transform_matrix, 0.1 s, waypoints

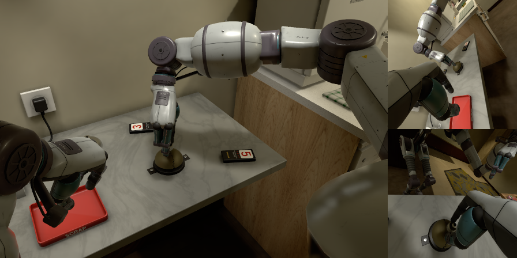R 743 -307 75, 0 -2 -100, -50 87 -1, 17, tips 22 31 153, 23 84 155, 9 55 84. L 671 7 187, 32 -1 -95, -15 99 -6, 19, tips 21 -31 153, 22 -85 155, 9 -54 93. Camera 244 200 640, 51 -64 -58, -77 -64 2
right matrix: -0.868 -0.496 -0.003 0.743 -0.496 0.868 -0.018 -0.307 0.011 -0.014 -1.000 0.075; gripper: 0.017; thumb: 0.022 0.031 0.153; index: 0.023 0.084 0.155; middle: 0.009 0.055 0.084
left matrix: -0.936 -0.154 0.316 0.671 -0.167 0.986 -0.013 0.007 -0.310 -0.064 -0.949 0.187; gripper: 0.019; thumb: 0.021 -0.031 0.153; index: 0.022 -0.085 0.155; middle: 0.009 -0.054 0.093

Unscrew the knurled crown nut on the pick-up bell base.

right matrix: -0.993 0.118 0.003 0.742 0.118 0.993 0.001 -0.307 -0.003 0.001 -1.000 0.076; thumb: 0.021 0.031 0.153; index: 0.022 0.084 0.155; middle: 0.009 0.055 0.089
left matrix: -0.936 -0.155 0.315 0.672 -0.169 0.985 -0.016 0.007 -0.308 -0.068 -0.949 0.188; gripper: 0.018; middle: 0.008 -0.055 0.093
